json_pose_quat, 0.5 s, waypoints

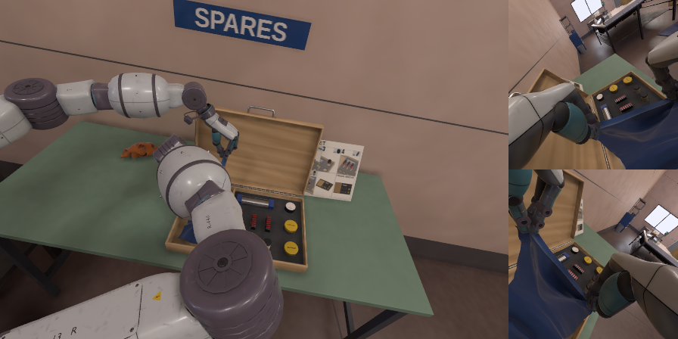R 737 -230 265, 0 0 -100, 62 -78 0, 0, tips 20 47 153, 30 59 154, 8 58 153. L 915 -132 311, 0 -1 -100, -49 87 0, 0, tips 21 -52 153, 30 -63 155, 5 -58 153. Base. Camera 296 -562 928, 67 31 -67, 52 -84 13
{"right": {"position": [0.737, -0.230, 0.265], "rotation": [0.001, 0.944, 0.329, -0.002], "gripper": 0.000, "thumb": [0.020, 0.047, 0.153], "index": [0.030, 0.059, 0.154], "middle": [0.008, 0.058, 0.153]}, "left": {"position": [0.915, -0.132, 0.311], "rotation": [0.002, 0.254, -0.967, 0.003], "gripper": 0.000, "thumb": [0.021, -0.052, 0.153], "index": [0.030, -0.063, 0.155], "middle": [0.005, -0.058, 0.153]}, "base": [0.000, 0.000, 0.000]}

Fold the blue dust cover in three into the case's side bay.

{"right": {"position": [0.750, -0.260, 0.231], "rotation": [0.001, 0.946, 0.324, -0.002], "thumb": [0.027, 0.084, 0.135], "index": [0.028, 0.035, 0.142], "middle": [0.007, 0.048, 0.147]}, "left": {"position": [0.931, -0.165, 0.277], "rotation": [-0.001, 0.250, -0.968, -0.001], "thumb": [0.027, -0.089, 0.135], "index": [0.028, -0.036, 0.142], "middle": [0.008, -0.048, 0.147]}}
